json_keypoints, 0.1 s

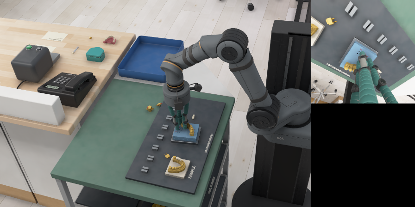R 180 -408 65, -1 4 -100, -13 -99 -4, 19. Base. Camera 1315 -8 1255, -69 -30 -66, -33 94 -9
{"arm": {"points": [180.7, -412.9, 184.5, 182.4, -388.7, 65.3, 177.5, -427.7, 63.9]}, "base": [0.0, 0.0, 0.000]}

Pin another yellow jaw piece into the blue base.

{"arm": {"points": [178.8, -410.2, 180.6, 182.0, -391.8, 60.9, 177.9, -424.6, 60.3]}, "base": [-0.1, 0.0, 0.000]}
